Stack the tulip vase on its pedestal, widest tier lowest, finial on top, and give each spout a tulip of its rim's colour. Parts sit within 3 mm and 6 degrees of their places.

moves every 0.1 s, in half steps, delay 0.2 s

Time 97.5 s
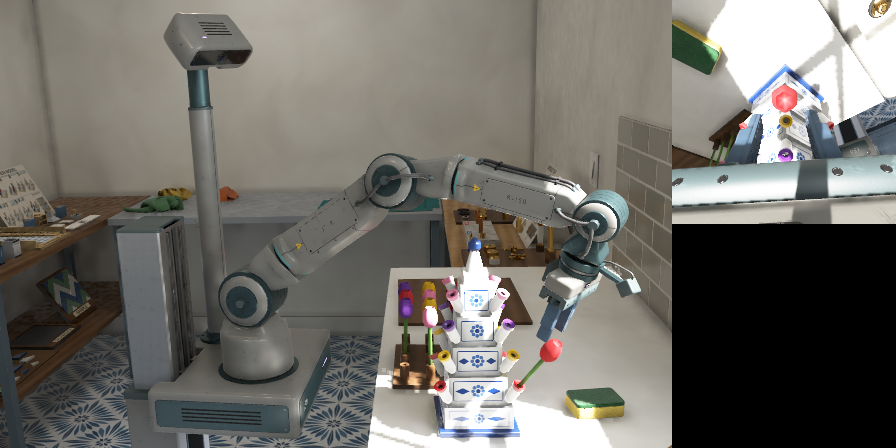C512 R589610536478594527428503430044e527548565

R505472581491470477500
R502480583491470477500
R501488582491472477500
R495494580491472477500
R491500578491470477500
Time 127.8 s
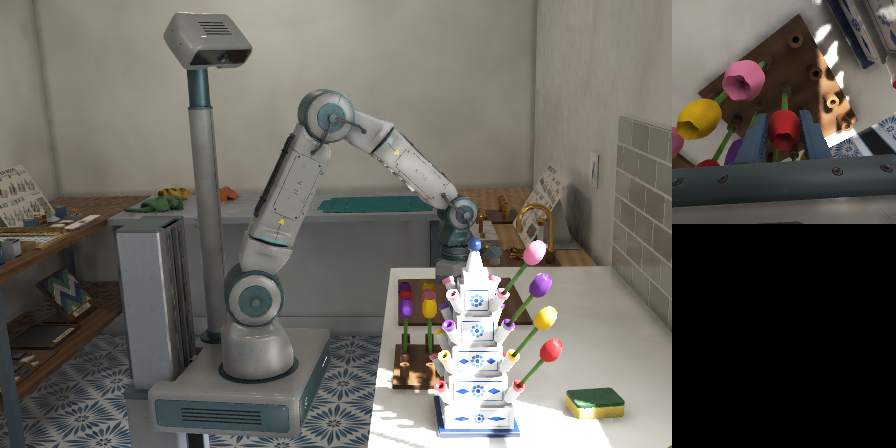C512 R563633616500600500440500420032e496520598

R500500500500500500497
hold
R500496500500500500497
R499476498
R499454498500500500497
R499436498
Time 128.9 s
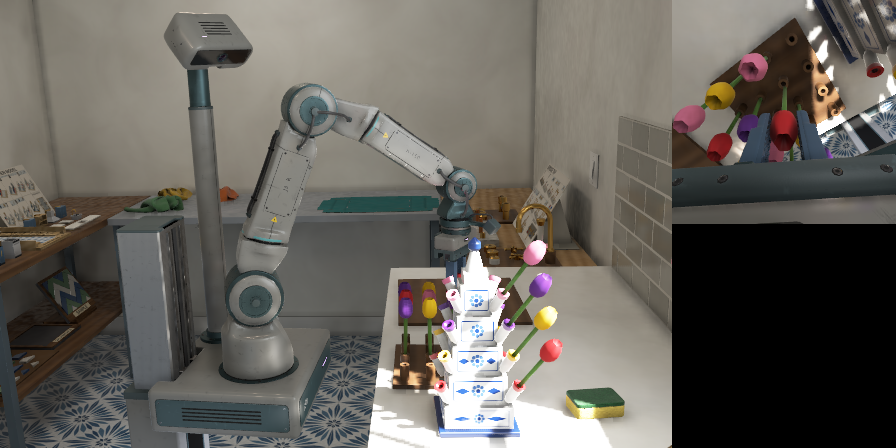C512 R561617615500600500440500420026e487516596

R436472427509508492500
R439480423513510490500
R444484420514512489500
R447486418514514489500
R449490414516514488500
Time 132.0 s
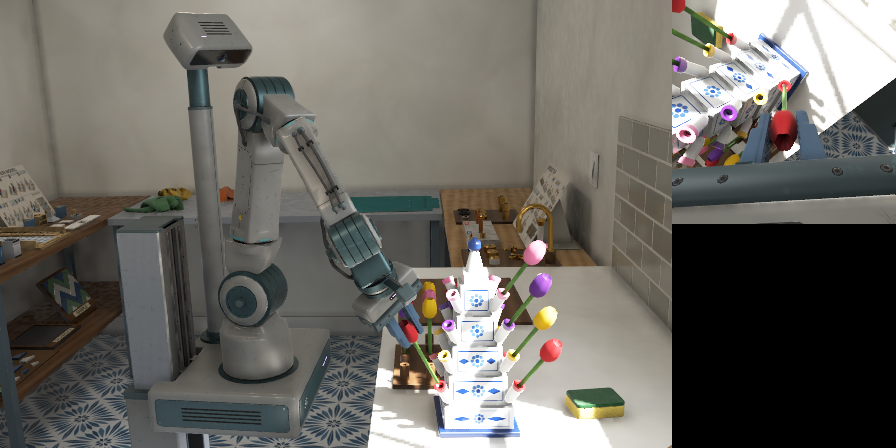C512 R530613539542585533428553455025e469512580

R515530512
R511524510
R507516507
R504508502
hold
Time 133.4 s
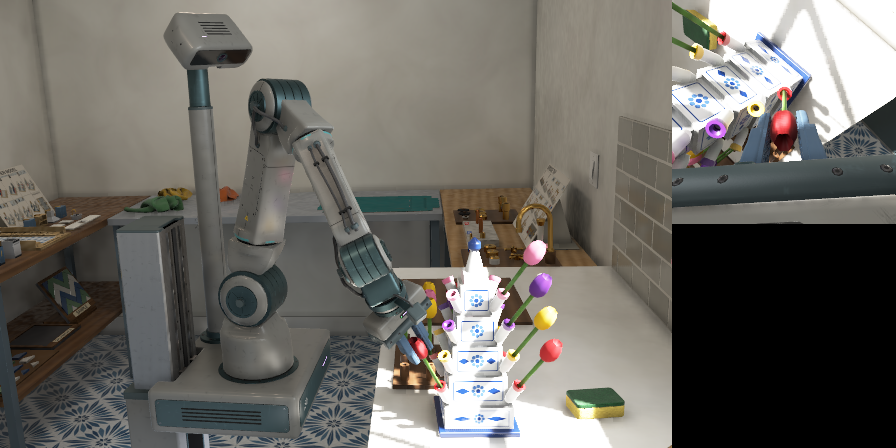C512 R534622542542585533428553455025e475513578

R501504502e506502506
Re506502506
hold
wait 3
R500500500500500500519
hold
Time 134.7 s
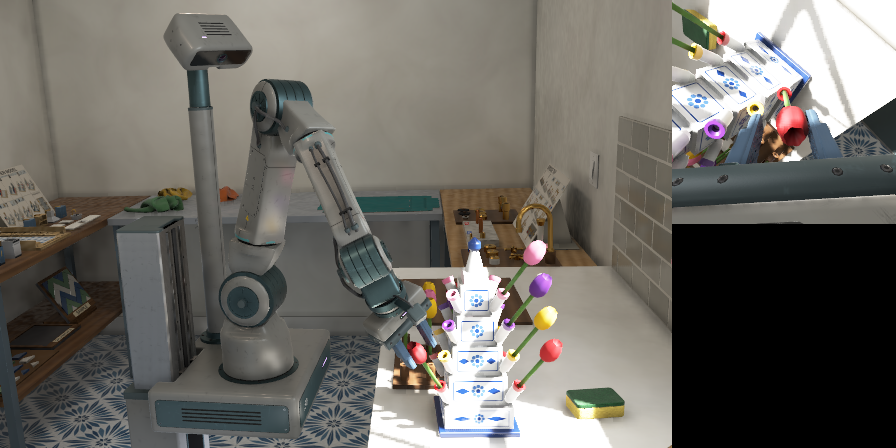C512 R534622542542585533428553455044e476514579

R477454486
R486460499
R497468523497500502500
R509476553494500506500
R516484579492498510500
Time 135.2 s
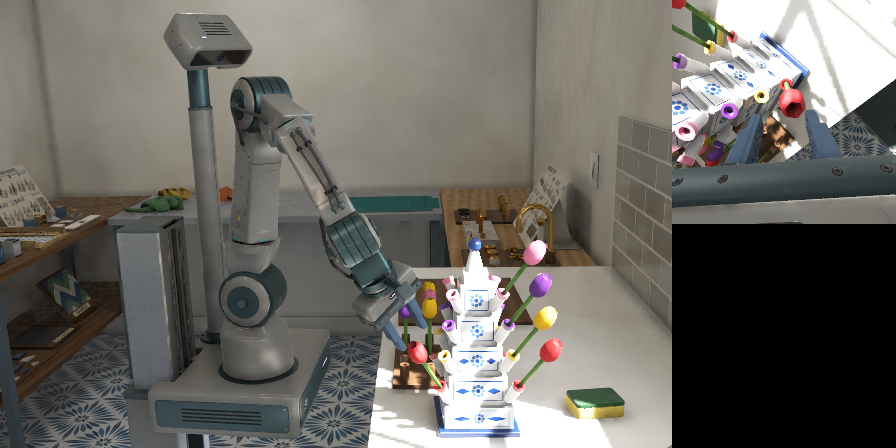C512 R530612540542585533428553455044e467512581

R519492596489496513500
R521498600488496515500
R522502601486498516500
R522506601487498517500
R521508600487496517500
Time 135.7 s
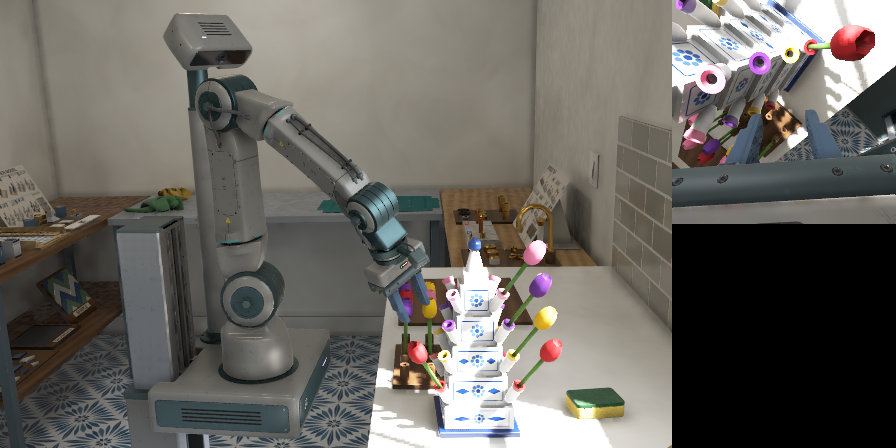C512 R534609563531592525424540448044e451511586

R521508600487496517500
R521508600487496517500
R523508599487496517500
R526508599487498517500
R526508599486498516500
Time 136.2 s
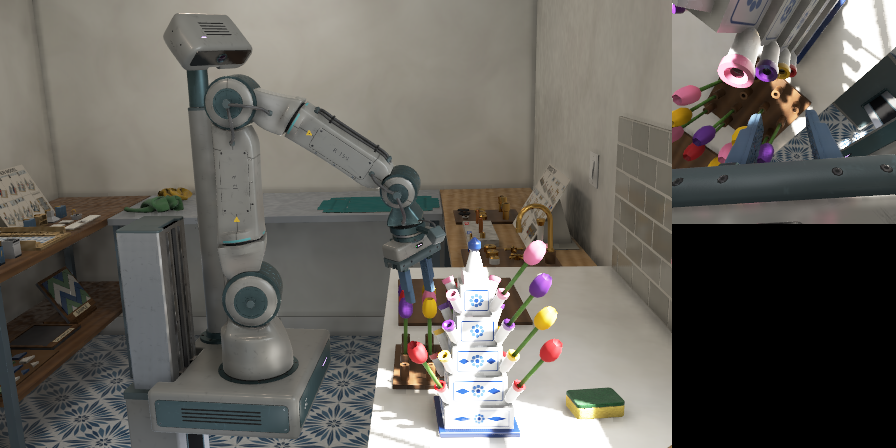C512 R540611590515598512421519441044e454511589

R526508592489496513500
R525510583493498511500
R522516562494498509500
R511522533496498505500
R503518512
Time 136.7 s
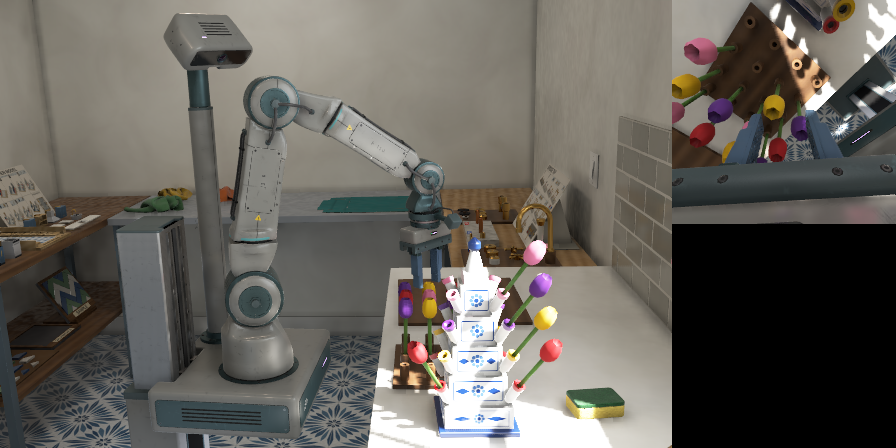C512 R547613615502600501421502438044e470512593

R501508502
hold
hold
hold
R500516500
R500536500
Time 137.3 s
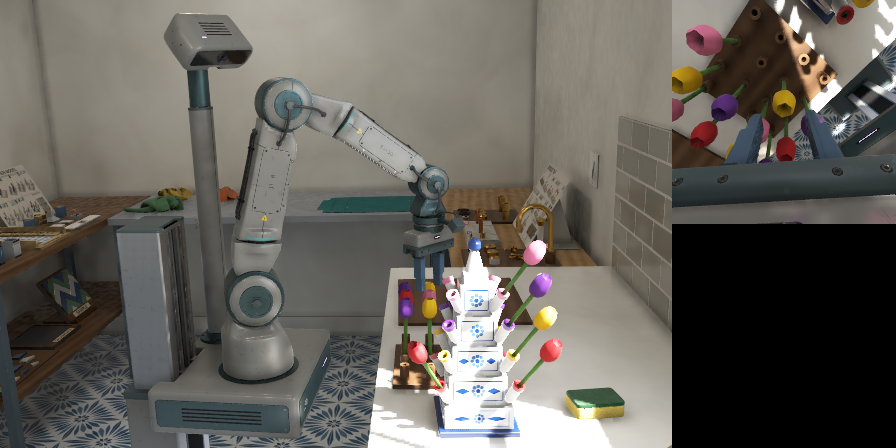C512 R548617618500600500422500438044e476513595

R500556500
R500564500500500500497
R500554500
R500538500500500500497
R500520500
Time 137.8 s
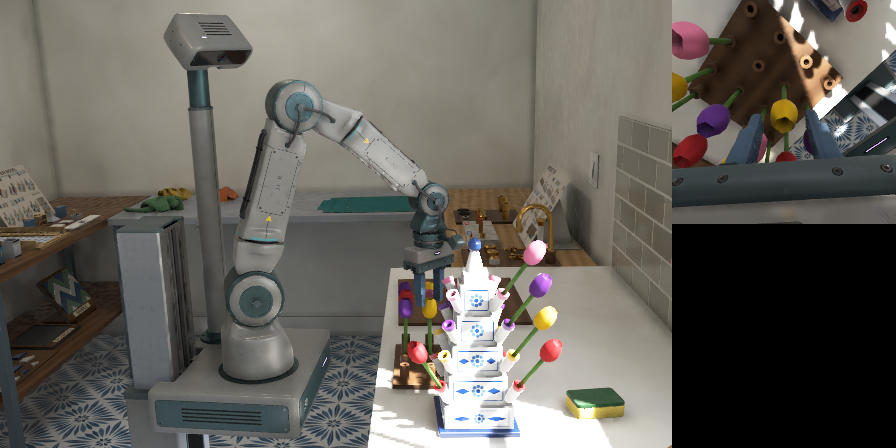C512 R548627618500600500422500438041e482515597

R500506500500500500497
hold
R499498498500500500497
hold
R500500500500502500497
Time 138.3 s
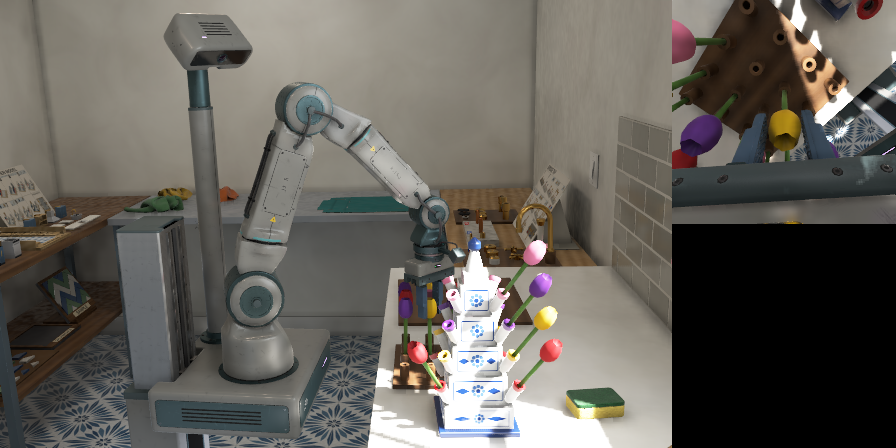C512 R548632618500600500422500438035e486516597

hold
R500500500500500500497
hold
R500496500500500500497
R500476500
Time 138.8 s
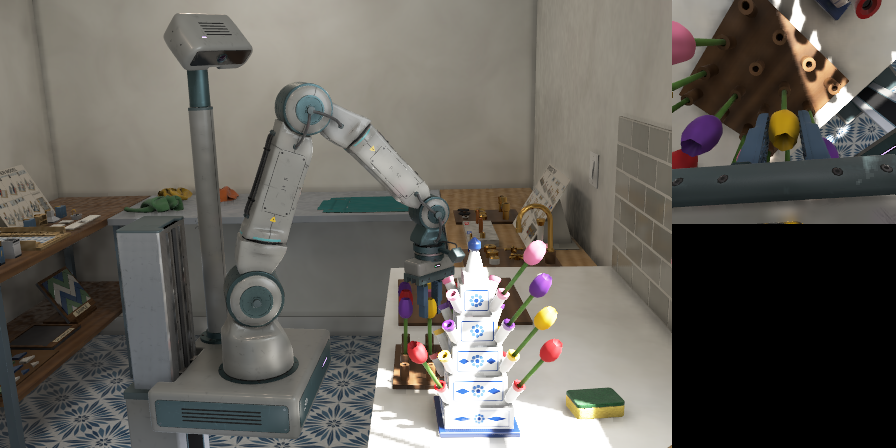C512 R548632618500600500421500438029e485516597

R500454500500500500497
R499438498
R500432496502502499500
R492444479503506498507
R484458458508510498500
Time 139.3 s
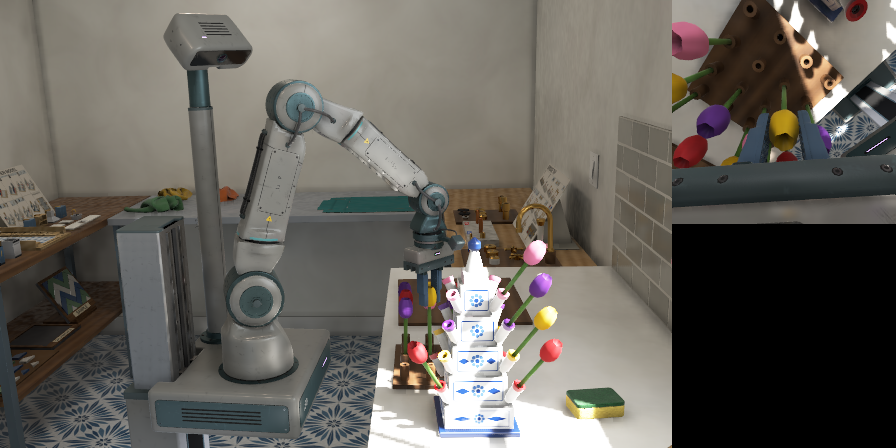C512 R548624618500600500421500438028e480514596

R474466431513518494507
R469470411515524493500
R465474404516526492507
R466476403517528490500
R468478402517530490507
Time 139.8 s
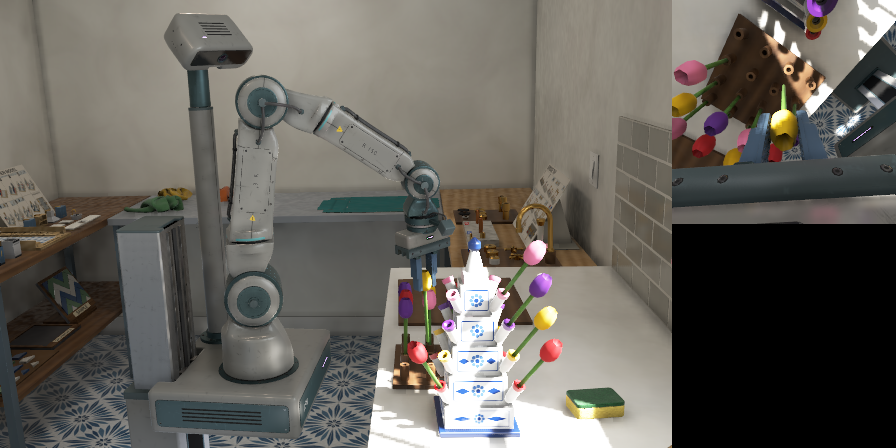C512 R542611601506599510413510452026e460511590

R471476403518530491500
R474476404520530490500
R475474402520530490507
R477472401518530491500
R481472399518530491500
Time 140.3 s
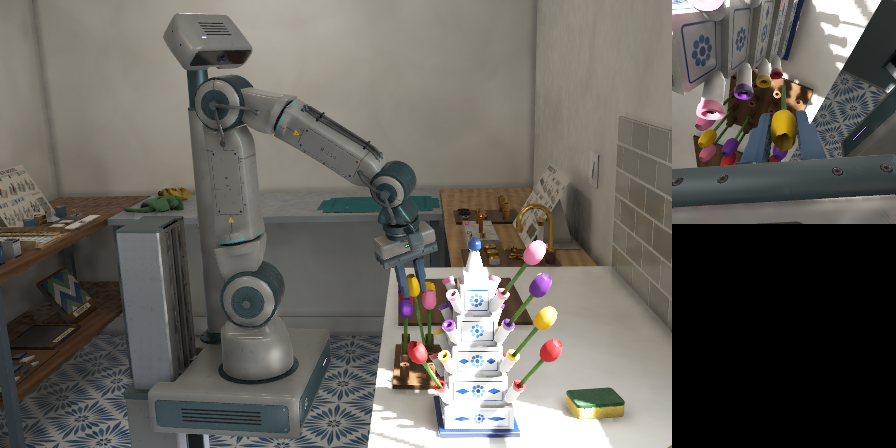C512 R535606578519595524406524478024e449511589

R484472397518528491500
R487472398515526491500
R493476408512522493500
R501482425510516494500
R508496455507510496500
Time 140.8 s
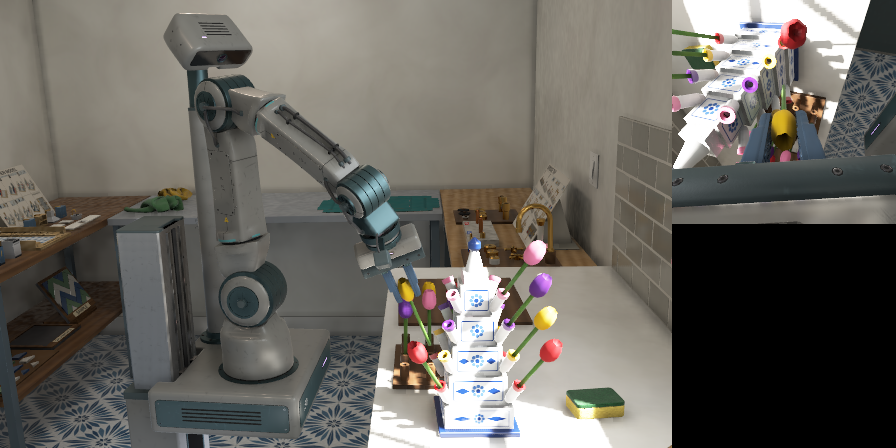C512 R529598550535588533406534508024e451511587

R510508482
R505508497500502500500
R503504501
hold
hold
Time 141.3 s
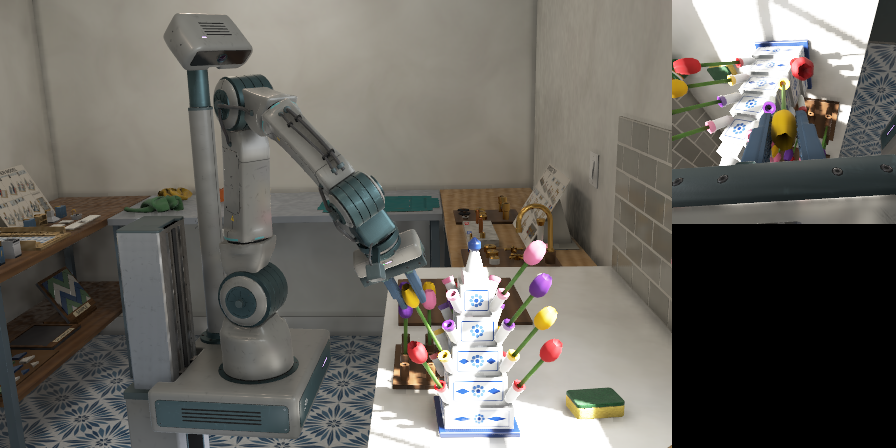C512 R531597539540585534409536518024e459511584

R505510504
R510522508503500501500
R515532512
R516536514
R516534514
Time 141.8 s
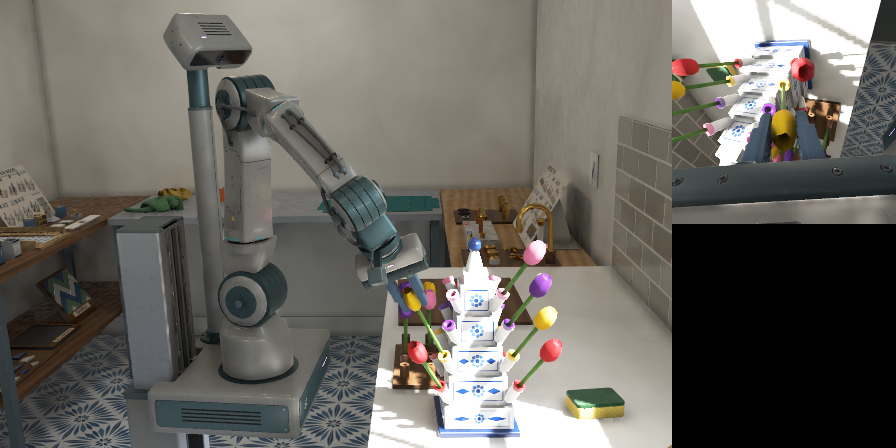C512 R532599540540585535409536519024e461511583

R515530512
R511524510
R507516507
hold
hold
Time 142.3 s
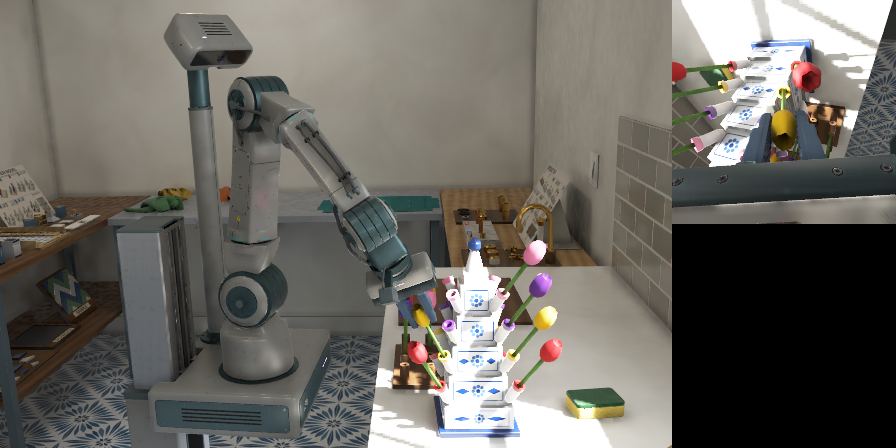C512 R536608544540585535408535519024e466512582

hold
R500500500
hold
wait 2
R500500500500500500521
hold
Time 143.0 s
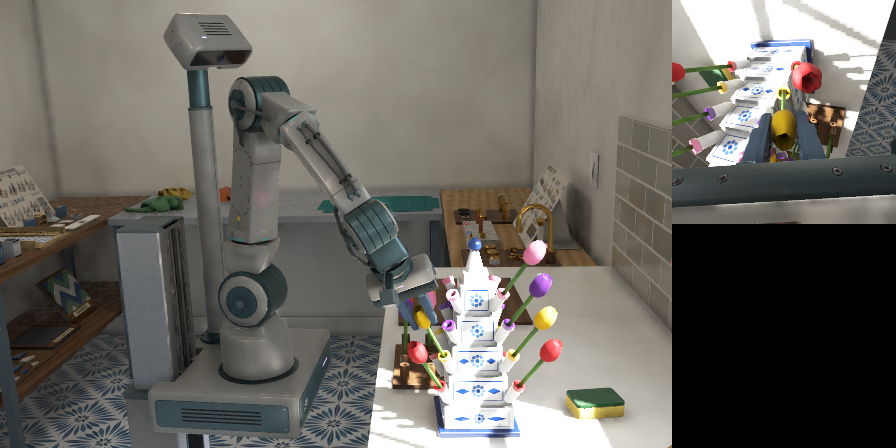C512 R536608544540585535408536519024e466512582

hold
hold
R497494499
R492476498
R485460495
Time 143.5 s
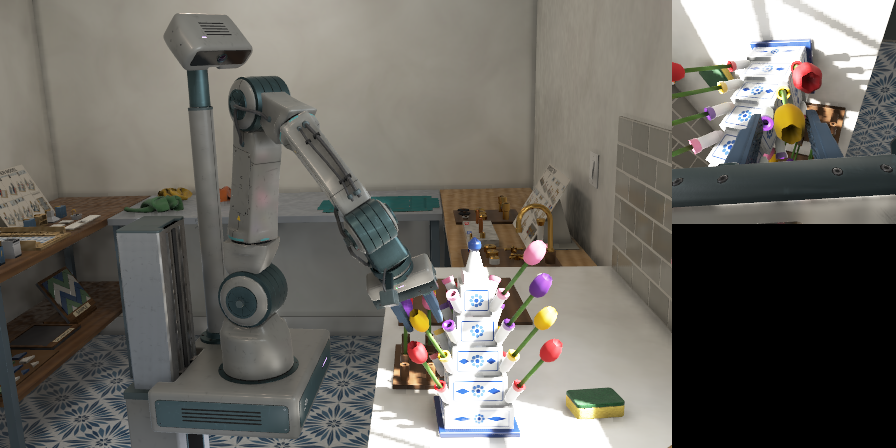C512 R536608544540585535408536519045e466512582

R480454494
R485460502498496501500
R493472523495492503500
R503486550491488505500
R508498577489482505500
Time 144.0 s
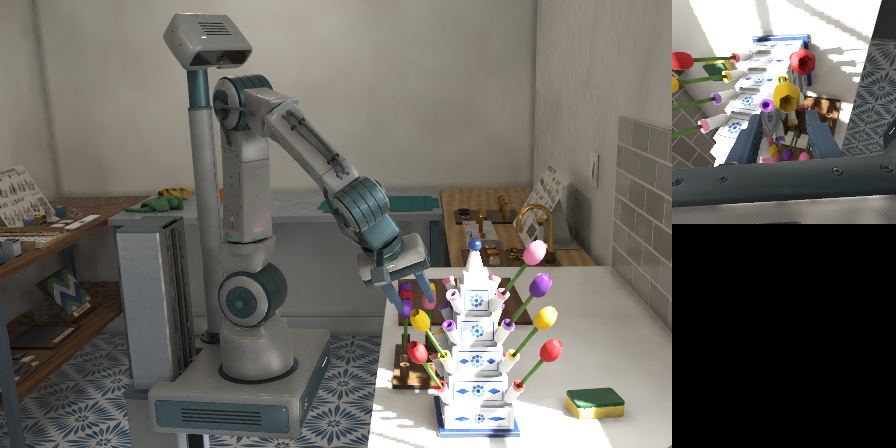C512 R532598544539585535408535517045e459511584

R513506593485478507500
R513512598482474509500
R511516599480472510500
R509518595483472510500
R507520592483470510500
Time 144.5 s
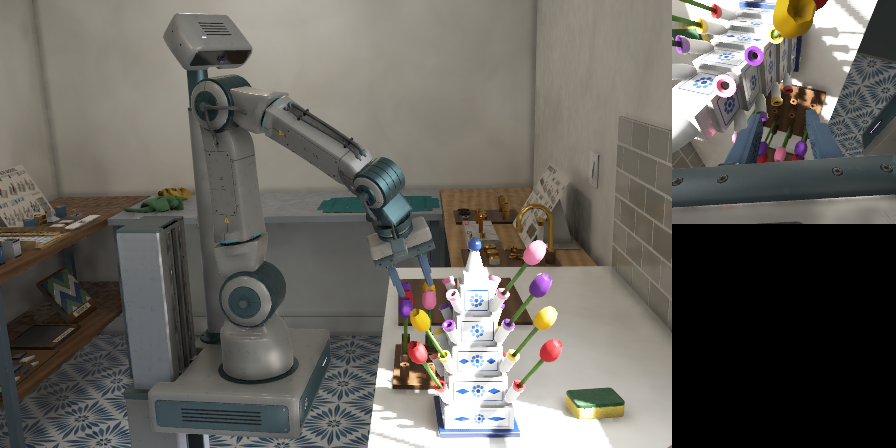C512 R534599566527592529405530494045e449511588

R508520589482470509500
R506522590482472509500
R504522591482472509500
R503524592483472510500
R500526596483472510500
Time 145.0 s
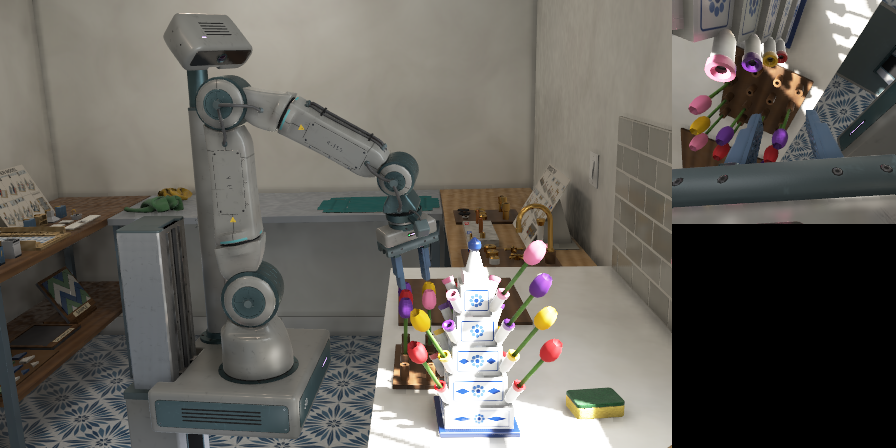C512 R536605594511598515409516461045e451511590

R499528594482472509500
R495530588485476507500
R492532571490482506500
R495530541493488504500
R496524517
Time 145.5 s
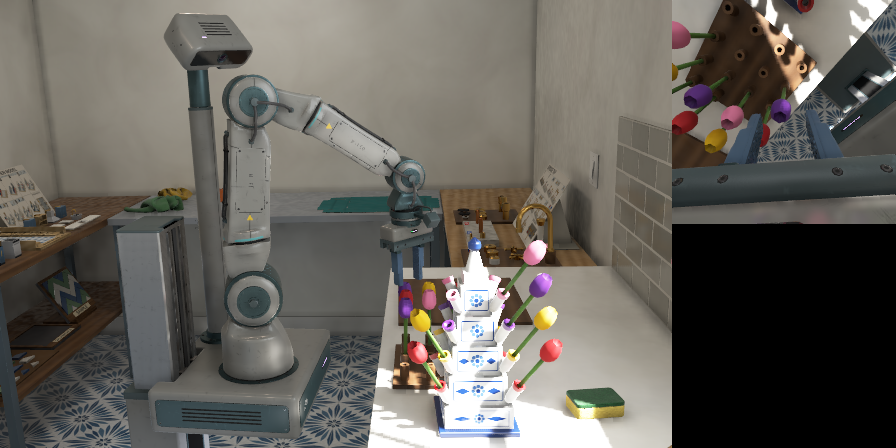C512 R536612616501600502419502441045e460511592

R498512504500498500500
hold
hold
R500518500
R499538498
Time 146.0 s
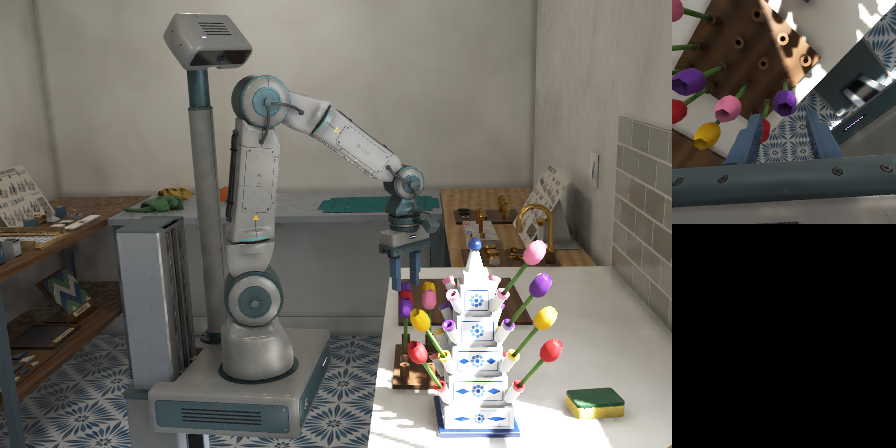C512 R535616619500600500422500438045e465511594

R499556498
R499562498500500500497
R497554499
R500538500500500500497
R500520500
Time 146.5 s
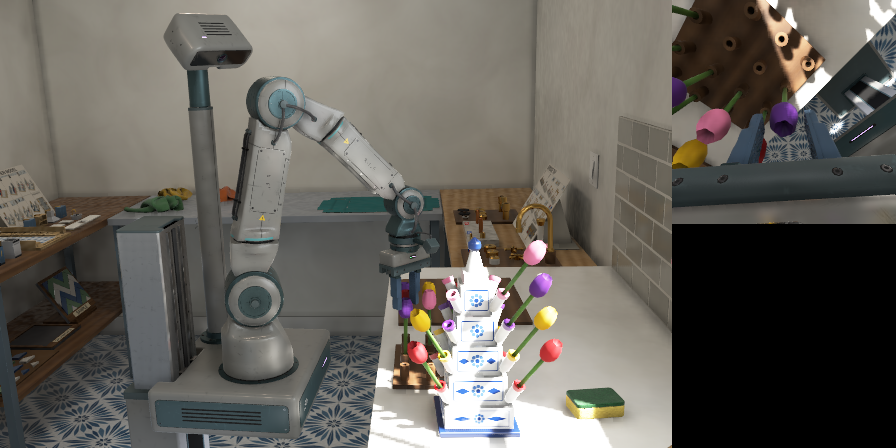C512 R535629619500600500422500438042e472512595

R500506500500500500497
hold
R500498500500500500497
hold
R500500500500500500497
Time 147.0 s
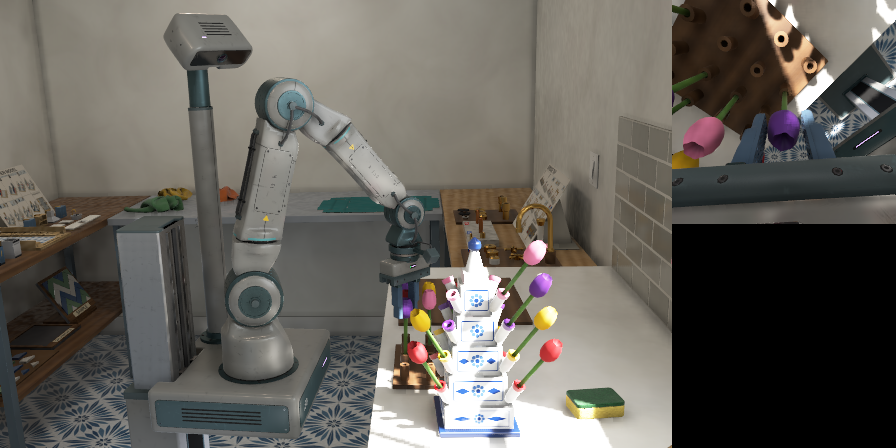C512 R535632619500600500422500438033e476513595

hold
R500500500500500500497
hold
R500496500500500500497
R500476500
R500452500500500500497
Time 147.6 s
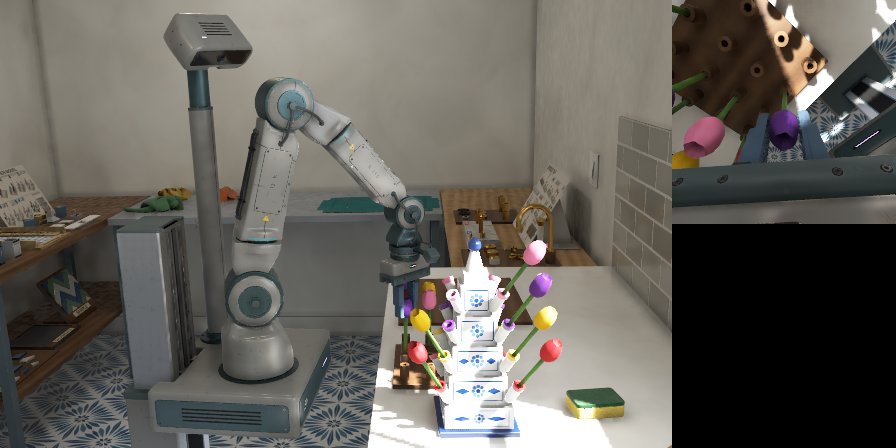C512 R535632619500600500422499438028e476513595

R499436498
R501432494
R510438475500500500497
R516444450
R514448423
